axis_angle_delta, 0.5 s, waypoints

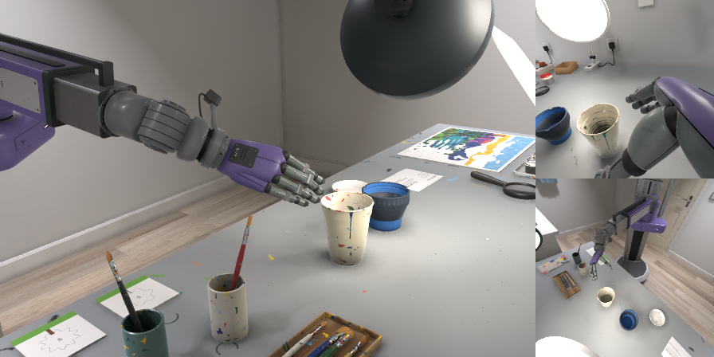R 695 -311 172, 52 52 -67, 75 -65 9, 93, tips 15 -10 122, 21 103 119, 4 105 123, -13 105 119, -28 102 98. Camera 610 -1112 463, 5 94 -33, 100 -7 -4

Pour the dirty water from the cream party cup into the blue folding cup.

position: 3.4 -2.1 -7.1; rotation: 0.72 -0.36 -0.60 17.1; thumb: 0.0 0.0 0.0; index: 0.0 0.0 0.0; ring: 0.0 0.0 0.0
